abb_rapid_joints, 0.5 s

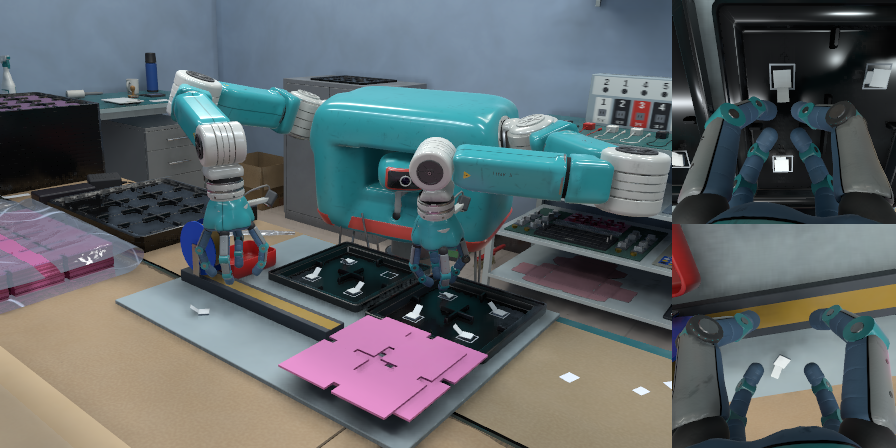R joints 104 38 -90 75 109 -77 29, 548 -93 821, -1 8 -100, 89 46 2, 59, tips 0 -36 123, 37 0 124, 0 37 123, -37 0 123. L joints 82 60 -65 120 103 -96 23, 362 206 808, -21 4 -98, -56 81 16, 22, tips 0 18 123, 18 0 123, 0 -17 123, -18 0 123. Torso joints 275. Base. Camera 1293 535 1219, -82 -48 -31, -51 86 2
T_ROB_R: MoveAbsJ [104.5,37.9,-89.8,75.2,109.1,-77.3,28.6], vmax, fine, tool0;
T_ROB_R: g_MoveTo 59.1;
T_ROB_R: Set_thumb [0.0,-35.7,123.5];
T_ROB_R: Set_index [36.8,0.0,123.5];
T_ROB_R: Set_middle [0.0,36.7,123.4];
T_ROB_R: Set_ring [-37.0,0.0,123.5];
T_ROB_L: MoveAbsJ [81.6,60.5,-65.2,120.3,103.0,-96.4,23.0], vmax, fine, tool0;
T_ROB_L: g_MoveTo 21.9;
T_ROB_L: Set_thumb [0.0,17.8,122.9];
T_ROB_L: Set_index [17.6,0.0,123.3];
T_ROB_L: Set_middle [0.0,-17.4,122.9];
T_ROB_L: Set_ring [-17.7,0.0,122.8];
Set_torso [275.0];
Set_base [0.0,0.0,0.0];

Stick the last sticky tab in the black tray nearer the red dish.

T_ROB_R: MoveAbsJ [102.1,27.8,-91.6,46.2,115.8,-83.3,40.6], vmax, fine, tool0;
T_ROB_R: g_MoveTo 31.4;
T_ROB_R: Set_thumb [0.0,-21.2,120.4];
T_ROB_R: Set_index [18.2,0.0,119.3];
T_ROB_R: Set_middle [0.0,18.1,119.2];
T_ROB_R: Set_ring [-18.4,0.0,119.2];
T_ROB_L: MoveAbsJ [82.0,60.6,-64.9,120.5,103.4,-96.6,23.2], vmax, fine, tool0;
T_ROB_L: Set_thumb [0.0,18.0,122.8];
T_ROB_L: Set_index [17.1,0.0,122.6];
T_ROB_L: Set_middle [0.0,-17.8,123.0];
T_ROB_L: Set_ring [-18.0,0.0,122.9];
Set_torso [272.2];
